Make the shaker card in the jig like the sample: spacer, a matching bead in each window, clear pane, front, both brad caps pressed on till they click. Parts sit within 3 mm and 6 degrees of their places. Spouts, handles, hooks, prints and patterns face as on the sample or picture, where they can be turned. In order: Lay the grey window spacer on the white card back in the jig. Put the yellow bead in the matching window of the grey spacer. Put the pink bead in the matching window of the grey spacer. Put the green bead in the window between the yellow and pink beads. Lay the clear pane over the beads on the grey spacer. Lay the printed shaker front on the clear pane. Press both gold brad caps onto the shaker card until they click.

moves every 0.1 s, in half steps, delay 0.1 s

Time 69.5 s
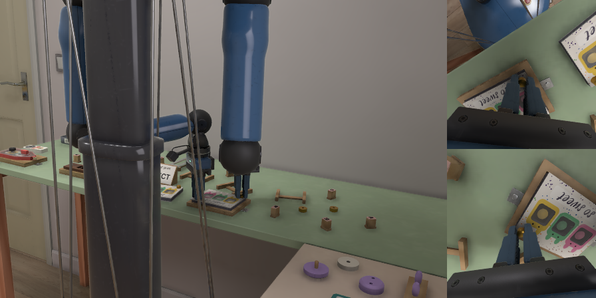C515 R518619574500600501402500480013e513563495 L485619570500600500463500593013e408565549

L498500501
hold
hold
R500500500
hold
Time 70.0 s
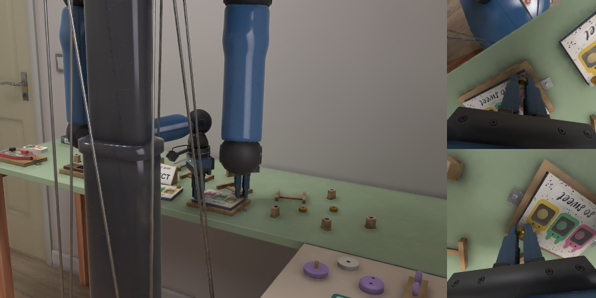C515 R518619574500600500402500480013e513563495 L485619570500600500463500593013e408565549

hold
hold
R500500500500500500532 L500500500500500500532
hold
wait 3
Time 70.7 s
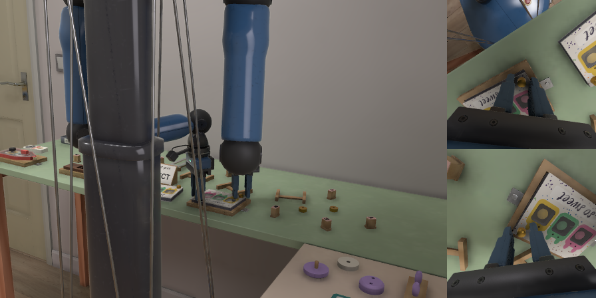C515 R518619574500600500402500480036e513563495 L485619570500600500463500593033e408565549

L500500500
R500496500 L500496500
R500484500 L500484500
R504468499 L496468501
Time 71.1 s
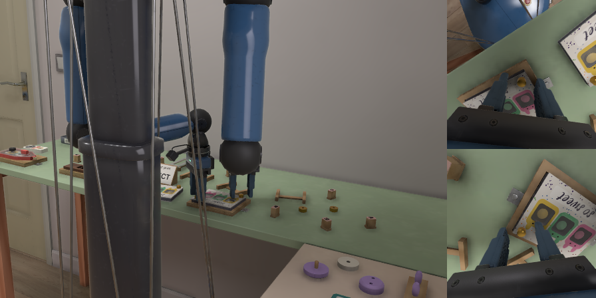C515 R518618574500600500402500480045e513563495 L485618570500600500463500593045e408565549

R510448497 L490448503
R519436494 L481436506
R534438488 L465438510
R540450486 L458450512
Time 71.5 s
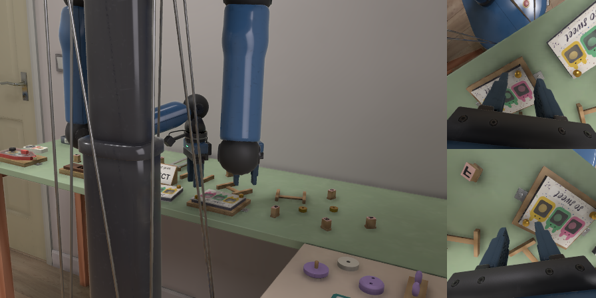C515 R522606573499600500402499480045e512563495 L482606571501600500463500593045e407565548

R532466489 L468466511
R521480494 L479480508
R512492497 L490492503
hold
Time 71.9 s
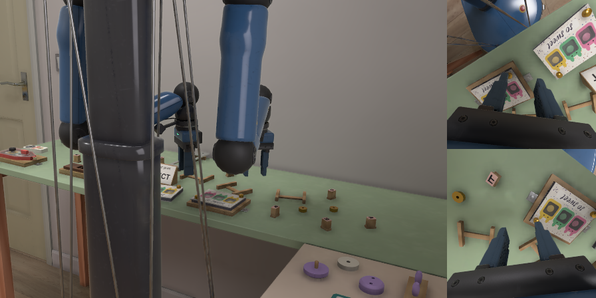C515 R528600571499600500402499480045e510563496 L475600573501600500463500593045e404565547

R500500500
hold
hold
hold
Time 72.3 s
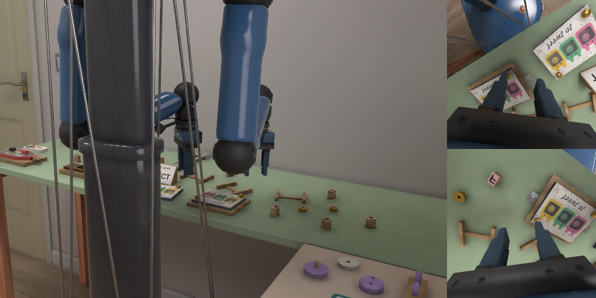C515 R528600571500600500402500480045e510563497 L475600573500600500463500593045e404565547

hold
hold
hold
hold
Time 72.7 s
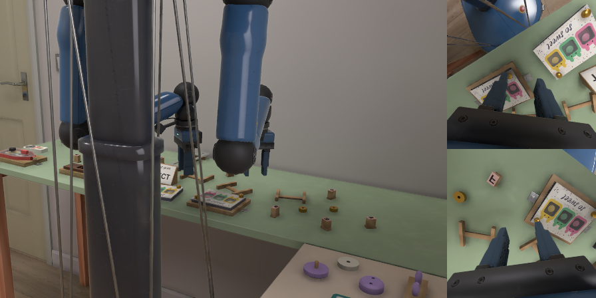C515 R528600571500600500402500480045e510563497 L475600573500600500463500593045e404565547

hold
hold
hold
hold
